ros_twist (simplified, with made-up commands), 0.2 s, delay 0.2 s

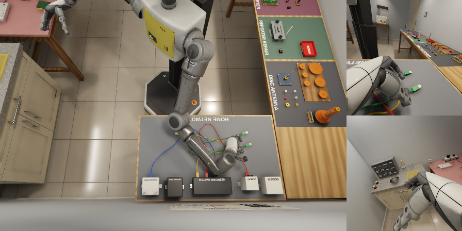R 492 -337 435, 65 42 -63, 48 -87 -8, 104, tips 9 -10 133, 25 112 135, 7 113 135, -11 113 131. L 135 691 50, -51 44 -74, 64 77 1, 15, tips 16 -29 122, 18 -73 123, 6 -47 80, -11 -44 71. Base. Camera 614 568 1277, -25 -22 -94, -71 71 2

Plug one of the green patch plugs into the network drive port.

right_twist: {linear: {x: 0.000, y: 0.000, z: 0.000}, angular: {x: 0.00, y: 0.00, z: 0.00}}
right_gripper: {position: 0.104}
right_thumb: {thumb_x: 0.000, thumb_y: 0.000, thumb_z: 0.000}
right_index: {index_x: 0.000, index_y: 0.000, index_z: 0.000}
right_middle: {middle_x: 0.000, middle_y: 0.000, middle_z: 0.000}
right_ring: {ring_x: 0.000, ring_y: 0.000, ring_z: 0.000}
left_twist: {linear: {x: -0.013, y: -0.014, z: -0.015}, angular: {x: 0.02, y: -0.01, z: 0.02}}
left_gripper: {position: 0.015}
left_thumb: {thumb_x: 0.000, thumb_y: 0.000, thumb_z: 0.000}
left_index: {index_x: 0.000, index_y: 0.000, index_z: 0.000}
left_middle: {middle_x: 0.000, middle_y: 0.000, middle_z: 0.000}
left_ring: {ring_x: 0.000, ring_y: 0.000, ring_z: 0.000}
cmd_vel: {linear: {x: 0.000, y: 0.000}, angular: {z: 0.00}}
